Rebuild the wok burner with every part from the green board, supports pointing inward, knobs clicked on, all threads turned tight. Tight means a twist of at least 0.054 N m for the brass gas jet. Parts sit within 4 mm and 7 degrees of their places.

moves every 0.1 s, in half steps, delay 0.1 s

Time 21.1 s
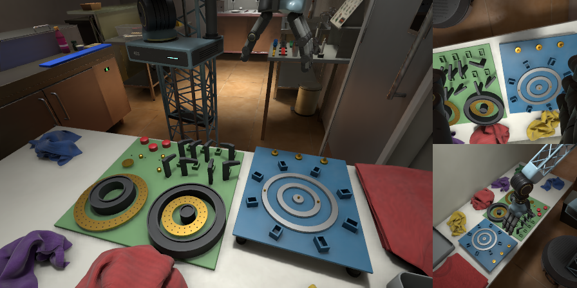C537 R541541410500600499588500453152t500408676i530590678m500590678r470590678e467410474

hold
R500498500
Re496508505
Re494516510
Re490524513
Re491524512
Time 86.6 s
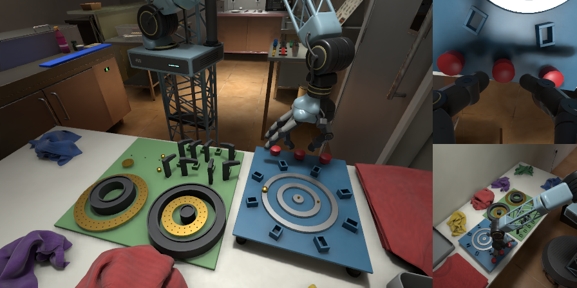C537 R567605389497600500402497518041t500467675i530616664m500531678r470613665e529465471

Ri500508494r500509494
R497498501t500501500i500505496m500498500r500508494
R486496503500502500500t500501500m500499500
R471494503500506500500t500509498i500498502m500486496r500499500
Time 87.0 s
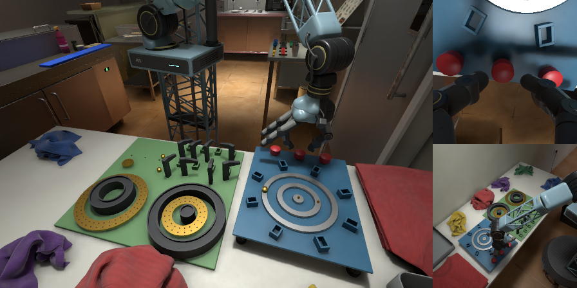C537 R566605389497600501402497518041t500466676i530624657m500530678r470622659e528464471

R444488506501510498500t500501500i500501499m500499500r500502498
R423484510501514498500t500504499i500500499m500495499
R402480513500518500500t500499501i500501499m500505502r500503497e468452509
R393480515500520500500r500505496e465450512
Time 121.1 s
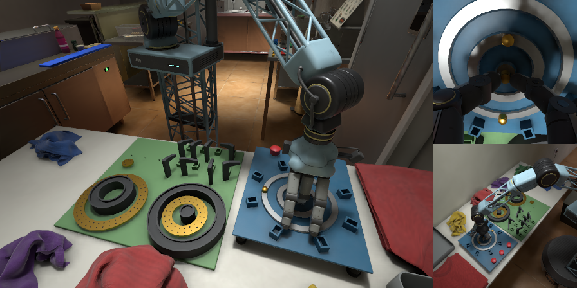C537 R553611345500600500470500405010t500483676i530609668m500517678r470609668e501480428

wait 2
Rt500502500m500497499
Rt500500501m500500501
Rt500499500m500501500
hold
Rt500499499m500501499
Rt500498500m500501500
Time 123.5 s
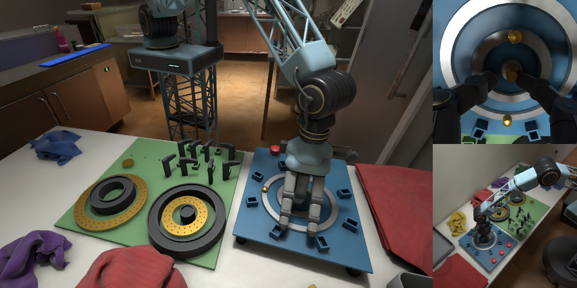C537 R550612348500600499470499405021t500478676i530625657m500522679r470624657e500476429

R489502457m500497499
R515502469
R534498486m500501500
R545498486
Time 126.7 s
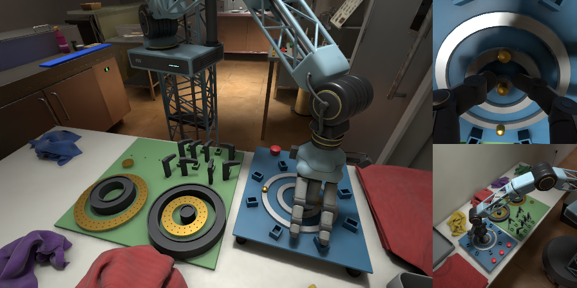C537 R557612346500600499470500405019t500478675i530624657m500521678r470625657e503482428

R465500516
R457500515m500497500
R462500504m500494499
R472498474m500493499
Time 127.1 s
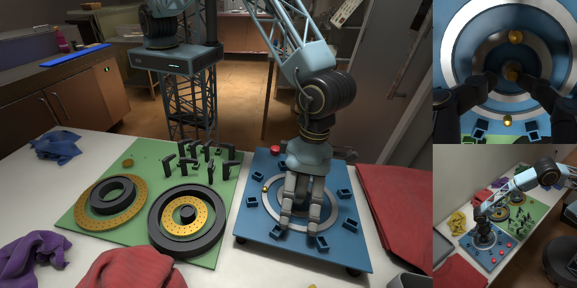C537 R550612348500600499470499405021t500478675i530624657m500522679r470625657e499476429

R491502458m500497499
R515502467
R534498486t500499500m500501500
R545498484
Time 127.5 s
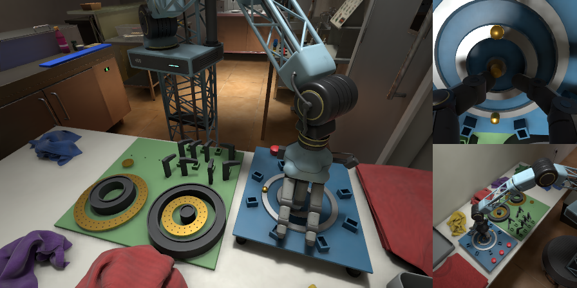C537 R551612343500600500470500404023t500473677i530624657m500519678r470625656e499482426

R541502495t500506499
R526500526
R515496543
Rt500501500
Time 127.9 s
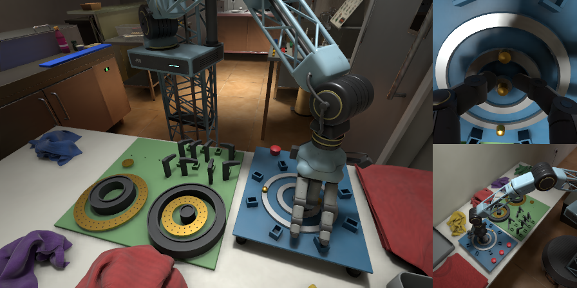C537 R558612346500600499470500405019t500478676i530624657m500520678r470625656e503482428

R501500507
Rt500499500
hold
R490500503
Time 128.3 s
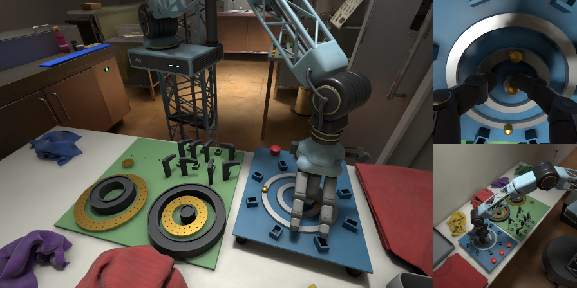C537 R558612347500600499470500405019t500478676i530624657m500520678r470625656e503481429

R477500504
R464500509
R457500515
R460502503m500495499
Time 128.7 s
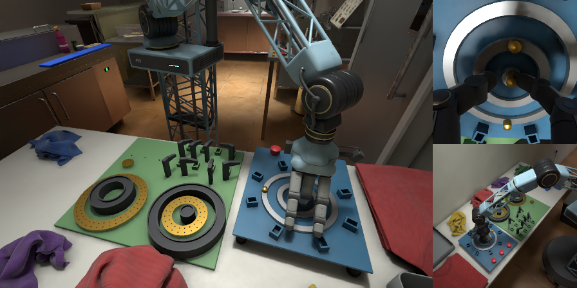C537 R552612348500600499470499405025t500478676i530624657m500526679r470625656e500477429

R472500474m500493498
R491502458m500496499
R515502469m500499500
R534498486
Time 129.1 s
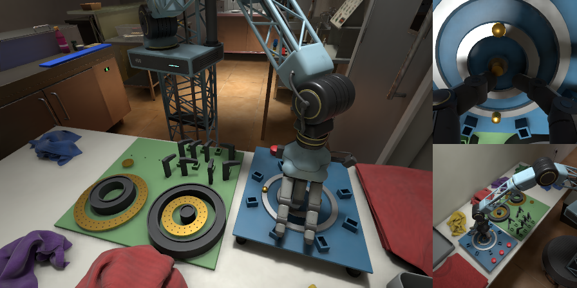C537 R549612343500600500470500405022t500474677i530624657m500519678r470625656e499481426

R543498485t500504499m500501500
R536500495
R526500528t500507498
R509498542
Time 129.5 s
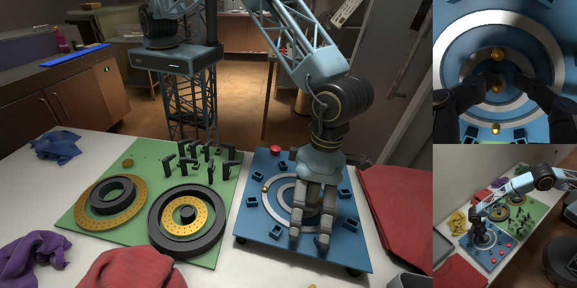C537 R557612343500600500470500405020t500477676i530624657m500520678r470625656e502484427

R485498533t500501500
R464500516m500499500
R457500515
R462500502t500499500m500494499
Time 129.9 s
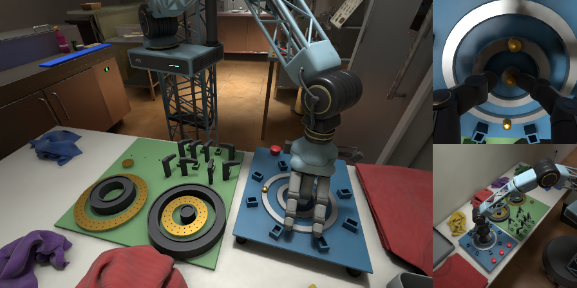C537 R552612348500600499470499405024t500478676i530624657m500525679r470625656e500477429

R473498472
R489502457
R515502469m500499500
R536498486m500501500
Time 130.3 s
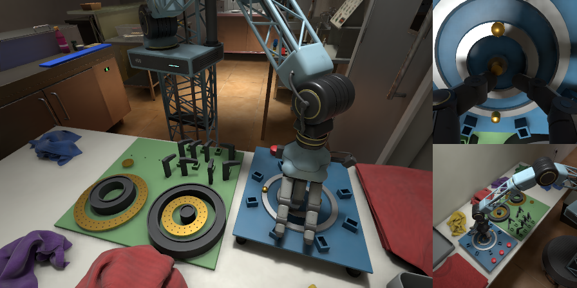C537 R549612343500600500470500405021t500475676i530624657m500519678r470625656e499481426

R545498486m500501500
R538502496t500506499
R526500528t500507499
R509498542
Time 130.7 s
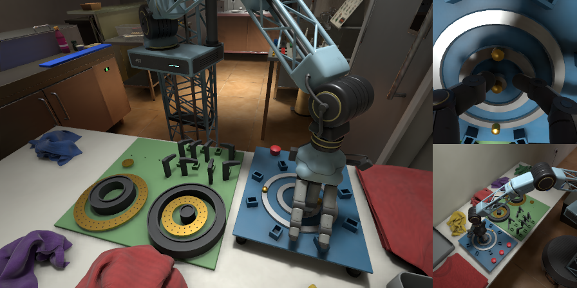C537 R557612343500600500470500405020t500477676i530624657m500520678r470625656e502484427

R485496531t500501500
R464500514
R455502514t500499500
R462502504m500495499
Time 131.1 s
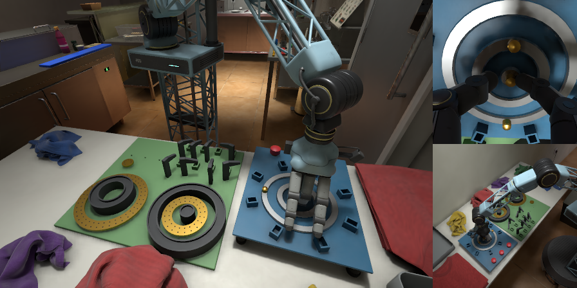C537 R552612348500600499470499405023t500478676i530624657m500525679r470625656e500477429

R474498474m500494499
R491502458
R515502469m500499500
R534498486m500501500
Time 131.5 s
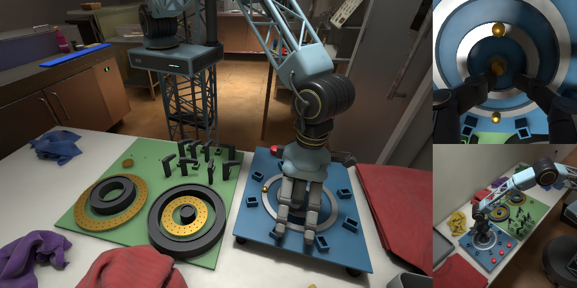C537 R549612343500600500470500405021t500475677i530624657m500519678r470625656e499481426

R545498486
R539502494t500506498
R526502526
R508496544t500504499
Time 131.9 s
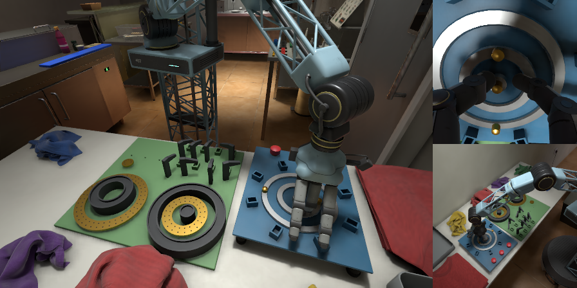C537 R557612343500600500470500405020t500477676i530624657m500520678r470625656e502484427

R485496533t500501500
R464500516
R456502513t500499500m500497499
R460502503m500495499
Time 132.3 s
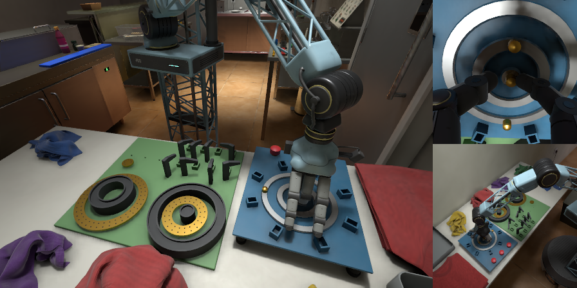C537 R552612348500600499470499405023t500478676i530624657m500525679r470625656e500477429

R472498474m500493498
R491502458m500497499
R515502469
R527498496496490500500m500501500
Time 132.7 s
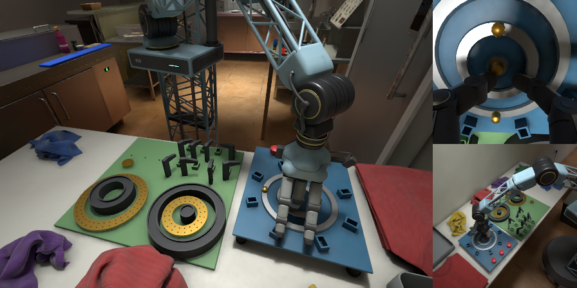C537 R549612343500600500470500405021t500475676i530624657m500519677r470625656e498481426

R530496512488474502500t500502500m500501501
R522500515487456501500t500504500
R506504511491440501500
R497502503496436499500t500502500
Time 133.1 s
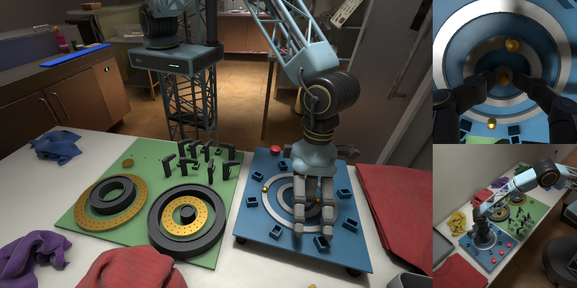C537 R553612345500600493498493400020t500478676i530624657m500520678r470625656e499478428

R498502499498444499500
R499502502500462500500t500499500
R501500503500482500500
hold
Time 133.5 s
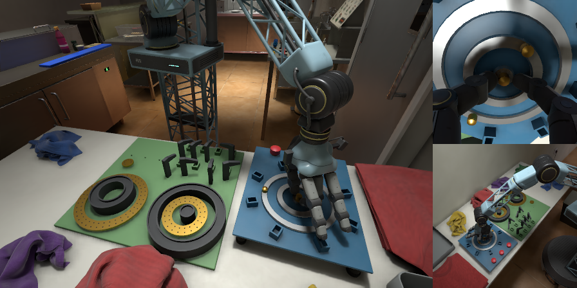C537 R553613345502600493527493404019t500478676i530624657m500520678r470625656e495477426

hold
hold
R497500501t500504500m500496500
Rt500506500m500494500
R498500499m500494500
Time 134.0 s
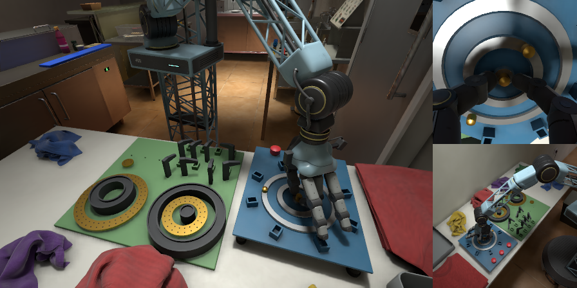C537 R553613345502600493527493404015t500479676i530624657m500518679r470625656e495477426

R498500499t500499500m500498500
R498502499500504500500t500506497i500499501m500491496r500497503
R498502499500508500500t500507497i500497503m500490495r500495504
R498500499500516500500t500510497i500496504m500488495r500494505
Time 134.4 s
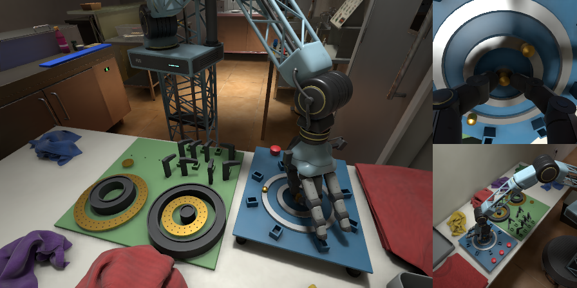C537 R553613345502600493524493403012t500480676i530623658m500516678r470622659e496477426

R500500500500524500500i500495504m500487495r500493506
R500500500500534500500t500510497i500496503m500486495r500494505
R500500500500542500500t500510496i500498501m500485494r500493505
R500502500500548500500
